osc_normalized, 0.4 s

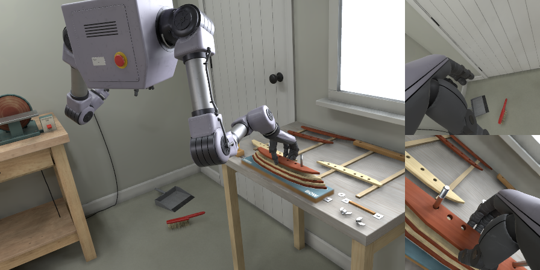R 318 -373 72, -2 0 -100, 89 -46 -2, 34, tips 15 21 125, 23 70 125, 5 70 125, -13 69 122, -32 65 109. L 459 354 294, 1 0 -100, -100 1 -1, 96, tips 15 12 123, 26 -105 124, 5 -106 125, -16 -106 122, -39 -100 104. Base. Camera -822 -740 661, 79 49 -36, 48 -87 -13

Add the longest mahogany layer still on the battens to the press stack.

[0.004, 0.003, -0.037, 0.000, 0.000, 0.000, 0.59, 0.000, 0.000, 0.000, 0.000, 0.000, 0.000, 0.000, 0.000, 0.000, 0.000, 0.000, 0.000, 0.000, 0.000, 0.000, 0.000, 0.000, 0.000, 0.000, 0.000, 0.000, -1.00, 0.000, 0.000, 0.000, 0.000, 0.000, 0.000, 0.000, 0.000, 0.000, 0.000, 0.000, 0.000, 0.000, 0.000, 0.000, 0.000, 0.000, 0.000]
